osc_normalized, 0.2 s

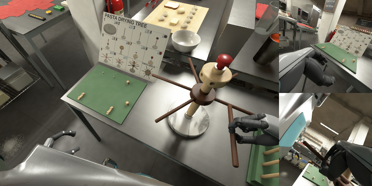R 304 -178 272, -6 76 -64, 20 64 74, 1, tips 19 34 106, 19 55 108, 7 45 63. L 202 324 61, 60 -62 -50, -71 -70 1, 54, tips 15 -12 124, 21 -81 125, 4 -81 125. Base. Camera 113 20 635, 56 16 -81, 27 -96 0

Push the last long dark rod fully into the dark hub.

[-0.058, 0.027, -0.118, -0.142, -0.093, 0.167, 1.00, 0.000, 0.000, 0.000, 0.000, 0.000, 0.000, 0.000, 0.000, 0.000, 0.000, 0.000, 0.000, 0.000, 0.000, 0.000, -0.12, 0.000, 0.000, 0.000, 0.000, 0.000, 0.000, 0.000, 0.000, 0.000, 0.000, 0.000, 0.000]
